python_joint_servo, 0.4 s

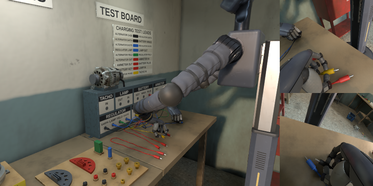R joints 45 9 -72 63 81 -94 -103, 396 -24 15, -5 -13 -99, -90 44 -1, 0, tips 18 37 105, 18 57 108, 7 44 67, -9 40 59, -21 39 54. L joints 34 52 -64 83 101 -77 -81, 354 264 25, -31 8 -95, 23 97 1, 0, tips 17 -36 106, 22 -56 108, 7 -44 63, -10 -42 56, -22 -42 51. Torso joints 811. Base. Camera -129 1115 496, 59 -78 -21, -80 -60 0
right.servo_j([0.792, 0.158, -1.254, 1.100, 1.407, -1.635, -1.791])
right.gripper.move(0.000)
right.move_thumb(0.018, 0.037, 0.105)
right.move_index(0.018, 0.057, 0.108)
right.move_middle(0.007, 0.044, 0.067)
right.move_ring(-0.009, 0.040, 0.059)
right.move_little(-0.021, 0.039, 0.054)
left.servo_j([0.601, 0.900, -1.116, 1.452, 1.760, -1.344, -1.405])
left.gripper.move(0.000)
left.move_thumb(0.017, -0.036, 0.106)
left.move_index(0.022, -0.056, 0.108)
left.move_middle(0.007, -0.044, 0.063)
left.move_ring(-0.010, -0.042, 0.056)
left.move_little(-0.022, -0.042, 0.051)
torso.move(0.811)
base.move(0.000, 0.000, 0.000)

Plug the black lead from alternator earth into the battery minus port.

right.servo_j([0.800, 0.168, -1.245, 1.137, 1.416, -1.654, -1.763])
right.move_thumb(0.021, 0.061, 0.087)
right.move_index(0.024, 0.033, 0.088)
right.move_middle(0.007, 0.045, 0.063)
right.move_ring(-0.011, 0.042, 0.056)
right.move_little(-0.021, 0.041, 0.051)
left.move_thumb(0.019, -0.048, 0.099)
left.move_index(0.021, -0.044, 0.100)
left.move_middle(0.007, -0.045, 0.063)
left.move_ring(-0.010, -0.043, 0.056)
left.move_little(-0.021, -0.041, 0.051)
